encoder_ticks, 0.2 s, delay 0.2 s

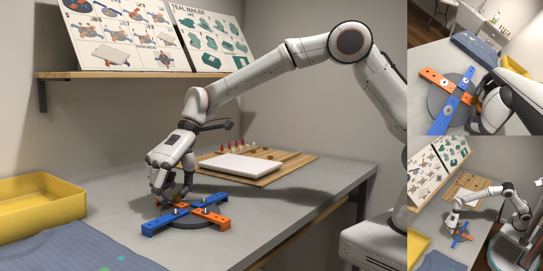R joints -38 31 87 25 64 -106, 478 491 26, 0 -1 -100, -23 97 -1, 14, tips 23 41 154, 26 90 156, 9 64 98, -14 59 89, -31 58 80. Torso joints 368. Base. Camera -263 913 358, 81 -56 -18, -57 -82 0
1616,2395,3035,2332,2771,847,14,23,41,154,26,90,156,9,64,98,-14,59,89,-31,58,80,368,0,0,2048

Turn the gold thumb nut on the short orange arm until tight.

1615,2395,3037,2332,2769,847,2,7,50,154,40,81,156,9,64,97,-14,59,88,-30,58,79,368,0,0,2048
